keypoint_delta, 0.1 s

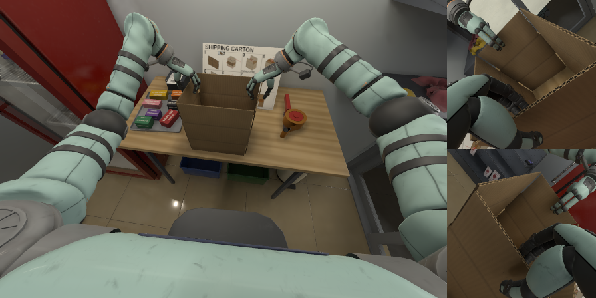R 128 358 455, 0 100 0, -100 0 4, 30, tips 13 18 104, 18 60 105, 3 61 105. L -133 357 492, 0 100 0, -100 0 3, 30, tips 13 -18 104, 18 -60 106, 4 -61 105. Base. Camera 617, 0 84 54, 100 0 0

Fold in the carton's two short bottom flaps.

R499500499495499501504499501t500499500i500500500m501500500 L501501500495499500504499498t500500500i500500500m500499501 B500500500
